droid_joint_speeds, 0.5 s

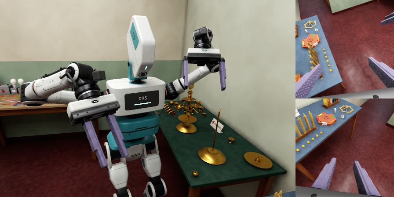R joints 127 55 -99 93 95 -70 -155, 605 -267 452, 68 19 -71, 27 -96 0, 48. L joints 143 44 -91 96 112 -80 -149, 476 122 570, 61 -35 -71, -50 -87 0, 128. Torso joints 305. Base. Camera 961 -337 741, -86 39 -34, 41 91 2

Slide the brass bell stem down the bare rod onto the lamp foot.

[-0.01, -0.01, 0.00, -0.01, 0.00, 0.00, 0.00, 0.63, -0.01, 0.00, 0.00, -0.01, 0.00, 0.00, -0.01, 0.00, 0.000, 0.001, 0.000, 0.097]
